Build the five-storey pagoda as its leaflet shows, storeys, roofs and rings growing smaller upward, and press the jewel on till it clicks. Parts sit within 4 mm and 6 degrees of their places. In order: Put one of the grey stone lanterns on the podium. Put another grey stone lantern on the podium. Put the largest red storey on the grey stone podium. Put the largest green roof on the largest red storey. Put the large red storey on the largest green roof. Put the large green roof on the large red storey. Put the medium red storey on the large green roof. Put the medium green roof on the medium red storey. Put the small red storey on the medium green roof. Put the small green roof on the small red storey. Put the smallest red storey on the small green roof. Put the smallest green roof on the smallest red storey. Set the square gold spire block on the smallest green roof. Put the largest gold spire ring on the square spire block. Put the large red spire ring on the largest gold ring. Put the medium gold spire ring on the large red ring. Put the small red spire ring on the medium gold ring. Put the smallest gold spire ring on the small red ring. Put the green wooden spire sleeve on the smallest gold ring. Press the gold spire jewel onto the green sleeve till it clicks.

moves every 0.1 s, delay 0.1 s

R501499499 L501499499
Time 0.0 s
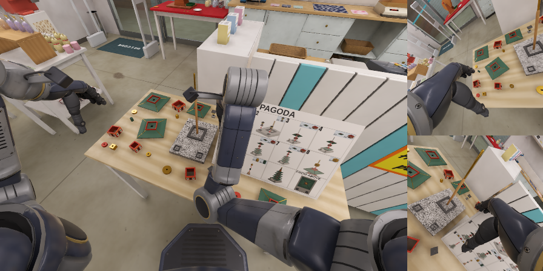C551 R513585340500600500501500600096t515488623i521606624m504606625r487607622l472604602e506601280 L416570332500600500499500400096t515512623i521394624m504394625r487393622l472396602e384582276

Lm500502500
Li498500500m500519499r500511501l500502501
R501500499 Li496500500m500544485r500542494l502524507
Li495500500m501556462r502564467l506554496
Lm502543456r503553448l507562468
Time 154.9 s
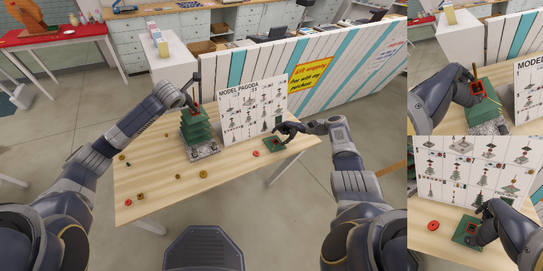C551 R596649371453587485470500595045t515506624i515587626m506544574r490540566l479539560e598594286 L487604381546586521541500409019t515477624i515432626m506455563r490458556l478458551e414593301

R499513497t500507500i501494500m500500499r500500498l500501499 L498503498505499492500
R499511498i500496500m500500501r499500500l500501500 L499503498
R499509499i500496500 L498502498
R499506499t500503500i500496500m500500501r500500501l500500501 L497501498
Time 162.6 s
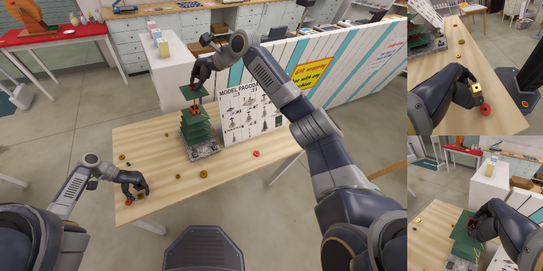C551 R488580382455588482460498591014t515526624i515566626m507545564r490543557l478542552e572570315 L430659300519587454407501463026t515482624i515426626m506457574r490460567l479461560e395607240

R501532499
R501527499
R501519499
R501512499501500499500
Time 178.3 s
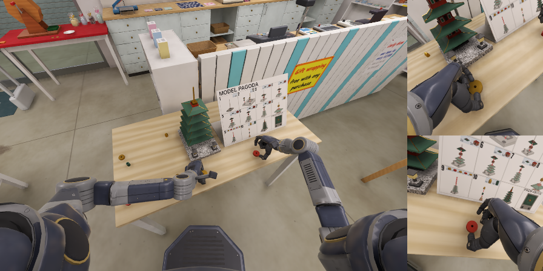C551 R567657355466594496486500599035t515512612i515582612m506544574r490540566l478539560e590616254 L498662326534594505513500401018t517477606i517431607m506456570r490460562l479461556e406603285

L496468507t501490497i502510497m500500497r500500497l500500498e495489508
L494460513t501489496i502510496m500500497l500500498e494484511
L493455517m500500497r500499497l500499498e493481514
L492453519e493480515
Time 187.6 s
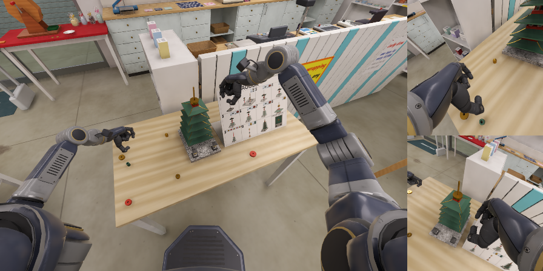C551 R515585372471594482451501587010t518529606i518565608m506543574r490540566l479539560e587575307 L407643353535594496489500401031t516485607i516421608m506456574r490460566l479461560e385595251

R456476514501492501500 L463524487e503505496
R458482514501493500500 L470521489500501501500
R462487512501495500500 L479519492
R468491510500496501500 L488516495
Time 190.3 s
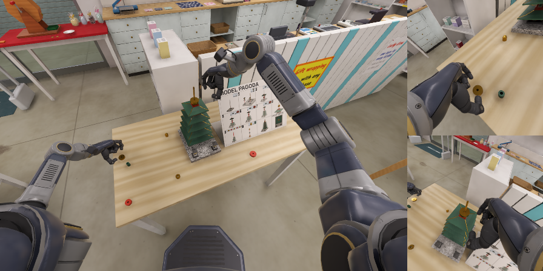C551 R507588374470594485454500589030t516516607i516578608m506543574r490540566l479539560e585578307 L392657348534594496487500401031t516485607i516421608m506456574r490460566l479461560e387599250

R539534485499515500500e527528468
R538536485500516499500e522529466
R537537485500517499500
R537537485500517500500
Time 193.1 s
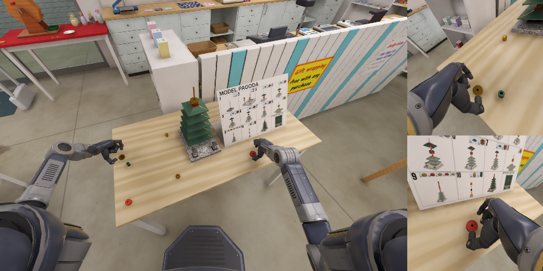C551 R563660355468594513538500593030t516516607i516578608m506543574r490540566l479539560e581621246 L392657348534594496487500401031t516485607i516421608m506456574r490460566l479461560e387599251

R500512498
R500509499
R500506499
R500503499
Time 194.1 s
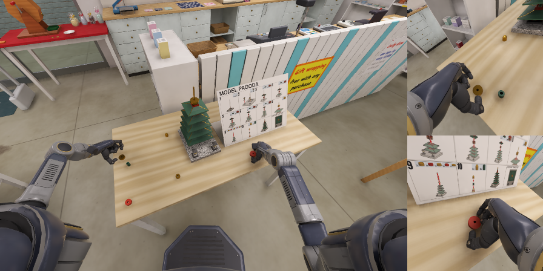C551 R563664354468594513538500593025t516519607i516574608m506543574r490540566l479539560e579622245 L392657348534594496487500401031t516485607i516421608m506456574r490460566l479461560e387599251

Rt500499499i500499499m500500499r500501499l500500499
Rt500502498i501496497m500500497r500500497l500500498
Rt500505497i501491496l501500497
Ri501493497m500500497r500500497
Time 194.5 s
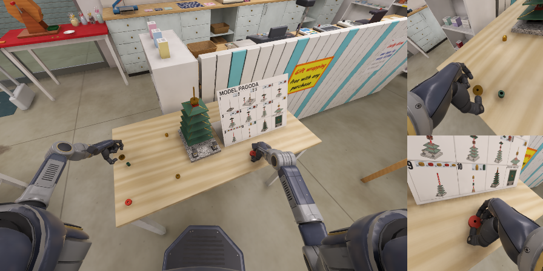C551 R563664354468594513538500593016t517525606i517568607m506544572r490540564l479539558e579622245 L392657348534594496487500401031t516485607i516421608m506456574r490460566l479461560e387599251

Rt501509498i501492498m500500497r500500497l501501497
R501496499m500500497
R500491499i501491498m500500497r500500497l500500498
R498482500t501510497m500500497r500500497l500500498
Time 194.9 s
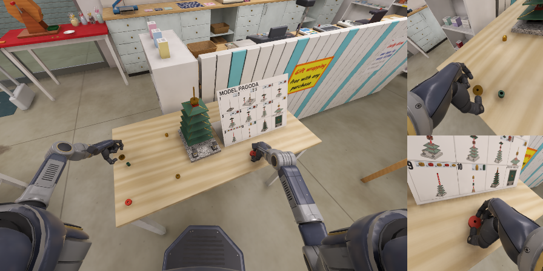C551 R563663354468594513538500593015t517525607i517568607m506544569r491540561l479540555e579622245 L392657348534594496487500401031t516485607i516421608m506456574r490460566l479461560e387599251

R494474500m500500497l500500498
R485466501500499500500t501510496m500500497r499501497l500501498e512495513
R477461502499496500500e517492519
R473458503500493500500i502490496m500501498l500501498e519488526
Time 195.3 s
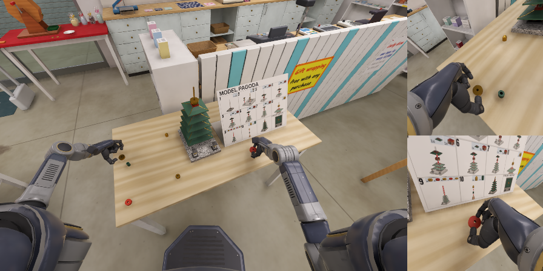C551 R558651355468594513537500593015t517526607i517568608m506544565r490540558l479540553e584620250 L392657348534594496487500401031t516485607i516421608m506456574r490460566l479461560e387599251

R470458504500490500500
R470458506500488500500m500501498r500501499l500501499
R470458508500486500500
R470458509500485501500
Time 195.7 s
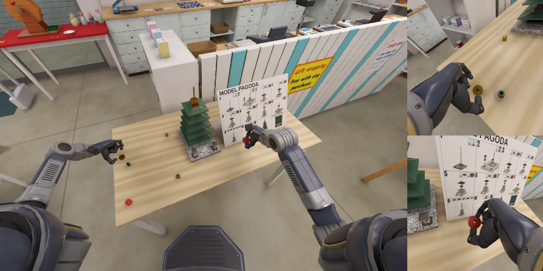C551 R545632357467594507522500598015t517526607i518568608m506545563r490541557l478541551e592612265 L392657348534594496487500401031t516485607i516421608m506456574r490460566l479461560e387599251

R471457511500484501500r500502499e514470544
R473458513500483500500e511466545
R474458515500483500500e504466544
R474458517500483501500e497466542
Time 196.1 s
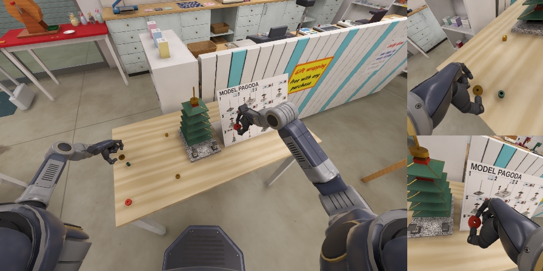C551 R532614362467594498497501600015t517526607i518568608m506545562r490543556l478542551e596598285 L392657348534594496487500401031t516485607i516421608m506456574r490460566l479461560e387599250

R473458518500482501500e492465540
R473459519500482501500e487465538
R472460519501483501500e482466536
R470461518501484501500e477466534
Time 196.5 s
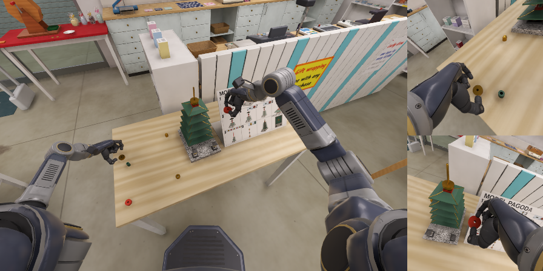C551 R520596371468594489470501595015t517526607i518568608m506545562r490543556l478542551e590583302 L392657348534594496487500401031t516485607i516421608m506456574r490460566l479461560e387599250

R467464517500485500500
R463468516500486500500
R461474513501488501500
R462481510501490501500
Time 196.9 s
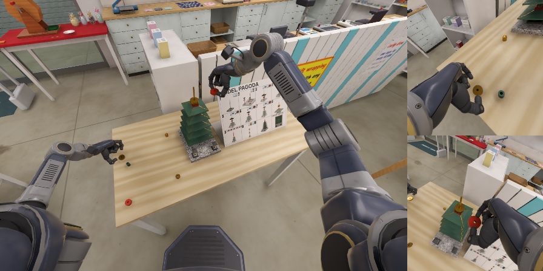C551 R504581378471594482449501586015t517526607i518568608m506545562r490543556l478542551e576569314 L392657348534594496487500401031t516485607i516421608m506456574r490460566l479461560e387599250

R466487507501493500500
R473493504501495500500
R480498502500497501500
R489503500500498501500
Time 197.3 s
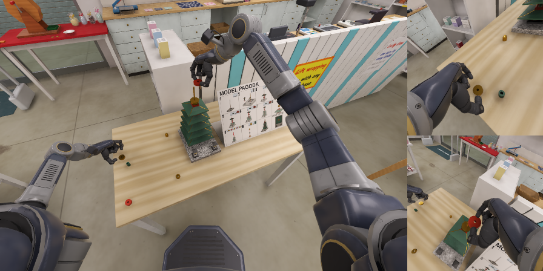C551 R490576381473594479440501580015t517526607i518568608m506545562r490543556l478542551e565563318 L392657348534594496487500401031t516485607i516421608m506456574r490460566l479461560e388599250

R496505499e498499501
hold
hold
hold
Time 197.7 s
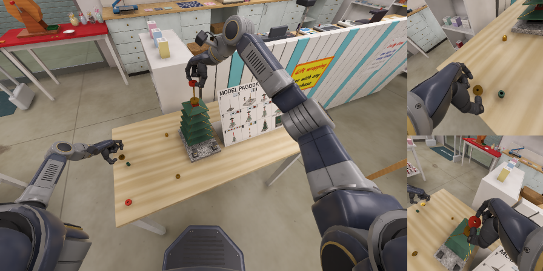C551 R488577381473594478439500579015t517526607i518568608m506545562r490543556l478542551e564563318 L392657348534594496487500401031t516485607i516421608m506456574r490460566l479461560e387599250

R501500499
hold
hold
R502501498 L501505499
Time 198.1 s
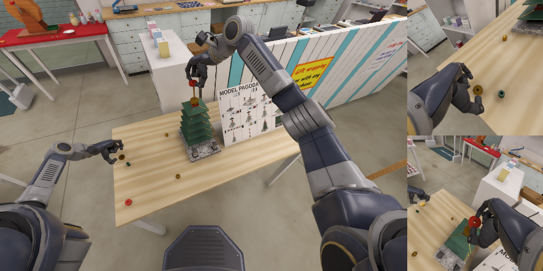C551 R488578381473594479439500579015t517526607i518568608m506545562r490543556l478542551e564563318 L392657348534594496487500401031t516485607i516421608m506456574r490460566l479461560e388599250

R502503498499500501500 L501511499
R502503499498500502500 L501512499500501500500
R502503499 L501511499
R502504498 L502509499
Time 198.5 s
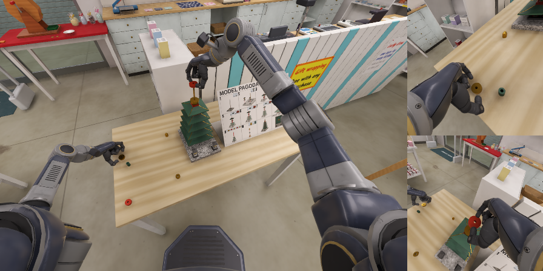C551 R488579381471593477439501579015t517526607i518568608m506545562r490543556l478542551e565564318 L392662348534594495486500401031t516485607i516421608m506456574r490460566l479461560e389601251

R502505498500500501500 L501505499
R501505499
R501507499t502509497
R501512499
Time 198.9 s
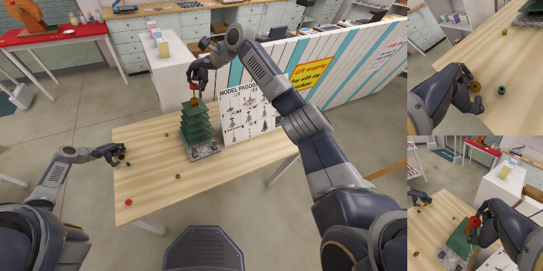C551 R488581381470593477439500579015t517526607i518568608m506545562r490543556l478542551e565566318 L392664348534594495486500401031t516485607i516421608m506456574r490460566l479461560e390601252

R501517499
R501520498
R501521498
R501519499 L501500499
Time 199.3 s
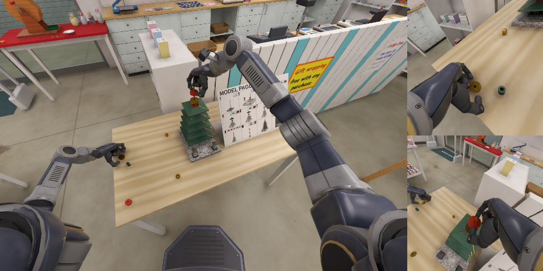C551 R488591381470593477439500579016t518525607i518567608m506545562r490543556l478542551e566572316 L392664348534594495486500401031t516485607i516421608m506456574r490460566l479461560e390601252

R501516499
R501512499
R501507498
hold
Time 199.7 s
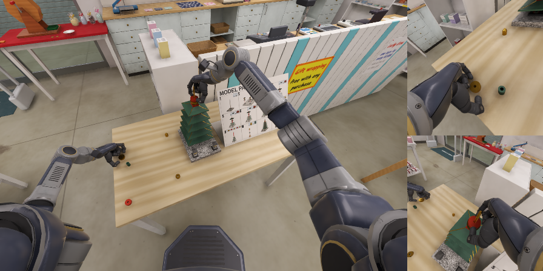C551 R488596381470593477439500579016t518525607i518567608m506545562r490543556l478542551e566575315 L392664348534594495486500401031t516485607i516421608m506456574r490460566l479461560e390601252

R501500499 Lt499500500
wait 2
Rt500505498i500495498 Lt501492499i501508499
Rt499500500i500499500 Lt501488500i501512500
Rt500498500i500502500 Li501511500
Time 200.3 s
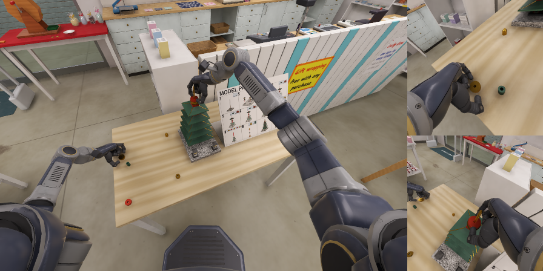C551 R488596381470593477439500579016t518525607i517568608m506545562r490543556l478542551e566575315 L392664348534594495486500401022t516479607i517428608m506456574r490460566l479461560e390601252

Rt500497500i500503500 Lt501492500i501505500
Rt500495501i500504500 Li501505500
Rt499493501i499508500m500499503r500499502l500499501 Lt500505499i501503499l500500499
Rt498493501i499509500m500499507r500497503l500500503 Lt499502498i501507497m500500497r500500497l500500498
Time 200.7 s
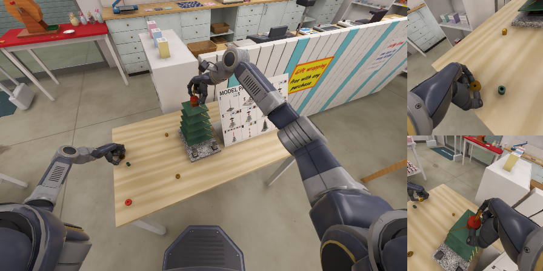C551 R488596381470593477439500579022t518521607i517571608m506545563r490543556l478542551e566575315 L392664348534594495486500401014t517473607i517432608m506456574r490460566l479461560e390601252

Rt498495500i499506500m500499509r500499505l500499503 Lt500498497i501509495l501500497
Rr500499503l501498506 Lt500494498i501506497m500500497r500500497
Rm500500505r500501505 Lt501491498i501508498m500500497r500500497l501499497
R503496500r500499505 L501496499i501510497m500500497r500500497
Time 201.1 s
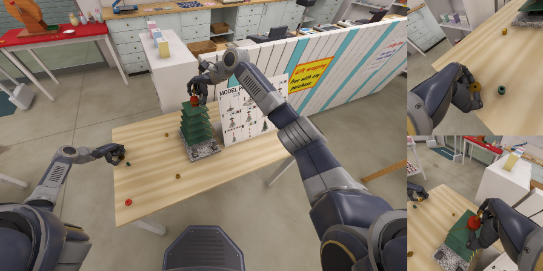C551 R488596381470593477439500579031t516515608i516578608m506543572r490541561l479539557e566575315 L392664348534594495486500401014t517474606i518435607m506456570r490460562l479461557e390601252

R507491502m500500502r500499505l500500502 L501492500t501492497m500500497l500500498
R509481504500501500500l500500502 L503486501i502511496m500500497r500500497l500500498e495493500
R509471503500503500500 L506477502e493490499
R506463497500505500500 L513470504500502500500t501492496m500500497r500499497l500499498e492489501
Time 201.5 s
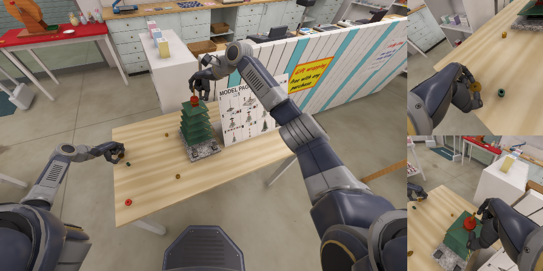C551 R491589383470593477441501580031t516515607i516578608m506543574r490540566l478539560e566571316 L394658349534594495486500401013t517474607i518435608m506456567r490460559l479461554e388599251

R500459488500507500500 L523464508500503500500e491488506
R496463480500508500500 L531461512500504500500i502511495m500500497l500499498e491487511
R494475475500508499500e510491499 L534461514500506500500e492485516
R495492470500508499500e513501496 L535461514500506499500m500499498r499499499l500499499e493484520
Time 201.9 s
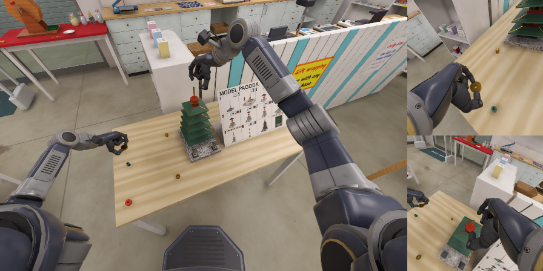C551 R489574376468593481450501587031t516515607i516578608m506543574r490540566l479539560e570565317 L405642354533594493480500402013t517474607i518435609m506456563r490459557l479459552e384593255

R497509466500509500500e516514492 L536461514500506499500e494483522
R499524464500511500500 L536462514500507500500e495483525
R500533464500513500500 L536462514500507500500r500499499e497482527
R501539465500514500500 L536461513500507500500e499481528
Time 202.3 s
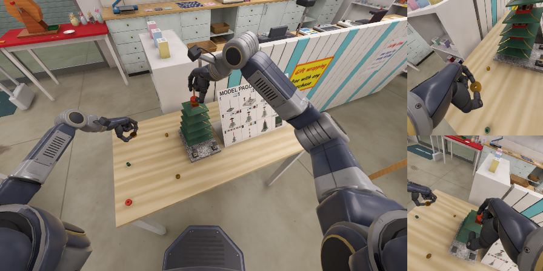C551 R488583361466593487466500594031t516515607i516578608m506543574r490540566l479539560e577574312 L421626360533594489470499404014t517474607i518435609m506455562r490458556l478459551e382586265

R501541467500515499500 L536461512501508500500e501480530
R500542469500515499500 L536461511500508500500e502478530
R499543470500516500500 L536461511500507500500e505478531
R497543471500516500500 L536461510500507499500e508479531
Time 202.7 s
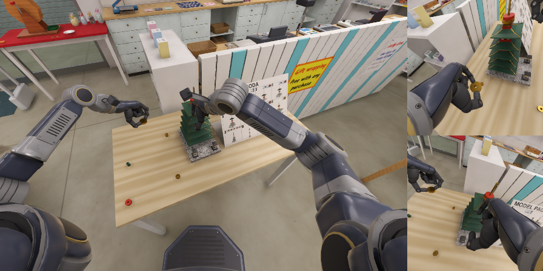C551 R488602348464593496489500599031t516515607i516578608m506543574r490540566l479539560e580587306 L436609366531594486460500409014t517474607i518435609m506455562r490457556l478459551e382576278

R496543472500515499500 L536461509500508499500e510477531
R494544473500515499500 L537461509500508500500
R491544474500515499500 L538462508500507500500
R488544475500514499500 L540465509500506500500
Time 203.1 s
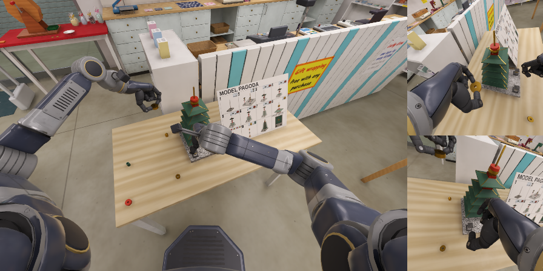C551 R485622337465594504512500599031t516515607i516578608m506543574r490540566l479539560e574599299 L452592370529594482449499414014t517474607i518435609m506455562r490457556l478459551e388566291

R484543476500513500500e477520490 L542467510501506500500
R481542478500512500500e473516492 L544472511501506500500
R478541481500511499500e469515492 L545477513500505500500
R477537483500509499500e469513493 L543482513500504500500
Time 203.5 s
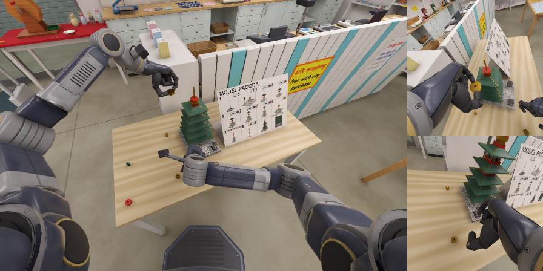C551 R478638328467594510528500596031t516515607i516578608m506543574r490540566l479539560e566606296 L469581375528594480442500418014t517474607i518435609m506455562r490457556l478459551e396559301

R478532486500507500500e472509495 L540487512500503500500
R482527489500505500500e478506495 L534492510
R487522493500503500500e486504496 L527497507
R493517495e493503497 L518501505
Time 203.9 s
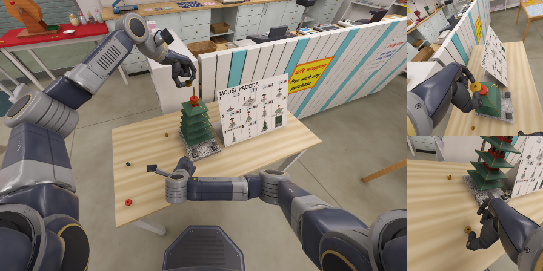C551 R468653323469594513538500592031t516515607i516578608m506543574r490540566l479539560e552611292 L486576380527594478439499420014t517474607i518435609m506455562r490457556l478459551e411553312

R497511498 L509504502
R500506499 L503504500
hold
hold
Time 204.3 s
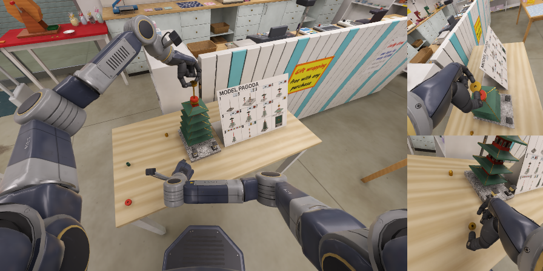C551 R468657323469594513538500592031t516515607i516578608m506543574r490540566l479539560e551611292 L488578381527594479440499420014t517474607i518435609m506455562r490457556l478459551e412554313

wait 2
L500501499500500499500
L500503499
L500503499500500499500
L500504498500500499500
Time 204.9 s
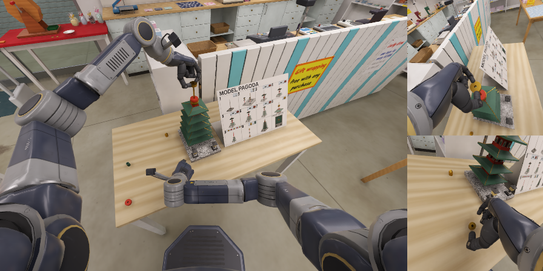C551 R468657323469594513538500592031t516515607i516578608m506543574r490540566l479539560e551611292 L488579381528594479440500420014t517474607i518435609m506455562r490457556l478459551e412555313

L501504498
L501505499
L501509499
L501513499t502493497r500499500e500505500
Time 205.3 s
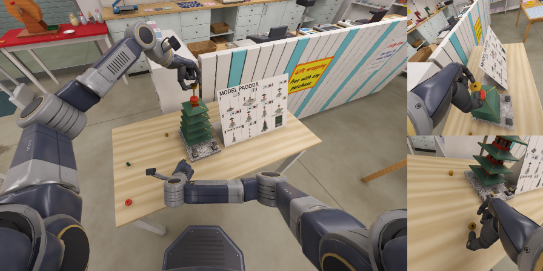C551 R468657323469594513538500592031t516515607i516578608m506543574r490540566l479539560e551611292 L488581381529593478440500420014t517474607i518435609m506455562r490457556l478459551e411557313

L500517499e499507499
L500519498e500509500
L501519498
L501516499
